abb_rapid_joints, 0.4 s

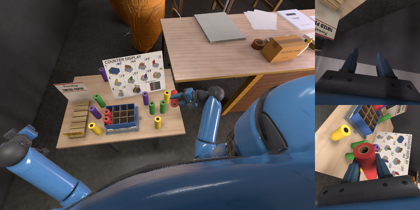R joints 34 -4 121 53 -102 36, 449 -253 1114, 49 61 -62, 54 35 76, 40. L joints 32 -3 133 0 -78 0, 475 459 1189, 68 41 -60, -52 86 0, 47. Torso joints 845. Base. Camera 94 -22 1755, 48 -17 -86, -34 -94 0
T_ROB_R: MoveAbsJ [33.8,-4.1,120.7,52.8,-102.5,36.1], vmax, fine, tool0;
T_ROB_R: g_MoveTo 39.6;
T_ROB_L: MoveAbsJ [31.8,-2.7,133.4,0.5,-77.8,-0.5], vmax, fine, tool0;
T_ROB_L: g_MoveTo 46.9;
Set_torso [844.7];
Set_base [0.0,0.0,0.0];

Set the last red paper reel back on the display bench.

T_ROB_R: MoveAbsJ [34.1,-4.0,120.6,53.0,-102.6,36.0], vmax, fine, tool0;
T_ROB_R: g_MoveTo 30.3;
T_ROB_L: MoveAbsJ [31.6,-2.8,133.6,0.3,-77.8,-0.3], vmax, fine, tool0;
Set_base [23.4,95.1,-5.9];
